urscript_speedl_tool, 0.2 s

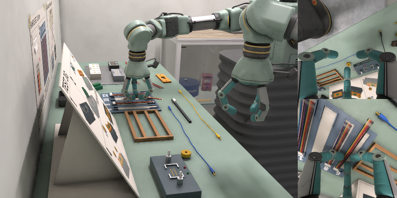R -32 409 1108, 0 100 5, 21 5 -98, 16, tips 0 -18 132, 12 9 130, -13 8 131. L 252 307 737, 0 100 0, 27 0 -96, 49, tips 0 32 133, 28 -16 133, -28 -17 134. Base. Camera 446, 1 35 94, 100 -3 0

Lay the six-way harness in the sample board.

speedl(in_tool([-0.063, 0.044, 0.029, 0.00, 0.00, 0.00]), a=5) # right
rq_move(253) # right
set_thumb([0.000, 0.005, -0.003]) # right
set_index([-0.003, -0.006, 0.002]) # right
set_middle([0.000, 0.000, 0.000]) # right
speedl(in_tool([0.000, 0.002, 0.001, 0.00, 0.00, 0.00]), a=5) # left
rq_move(167) # left
set_thumb([0.000, 0.000, 0.000]) # left
set_index([0.000, 0.000, 0.000]) # left
set_middle([0.000, 0.000, 0.000]) # left
set_base([0.000, 0.000, 0.00])
